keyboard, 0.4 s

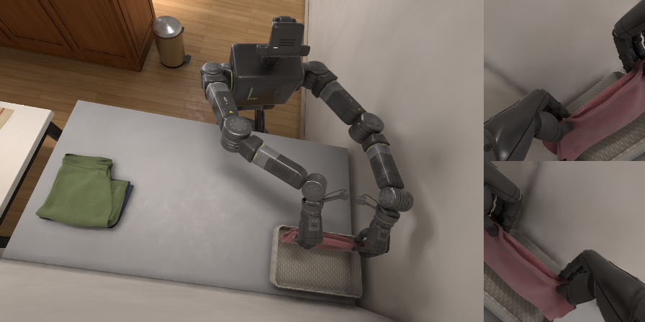R 332 824 47, 6 98 -20, 3 -20 -98, 3, tips 15 35 124, 22 54 127, 1 52 127, -13 47 122, -28 49 110. L 510 825 22, -8 98 -20, 21 21 96, 3, tips 18 -35 125, 21 -55 127, 1 -52 127, -13 -48 122, -28 -49 109. Base. Camera 1039, 11 92 37, 99 -12 0

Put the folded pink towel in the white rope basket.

R> d1 f30 i1 x3 L> d1 f30 i1 x3
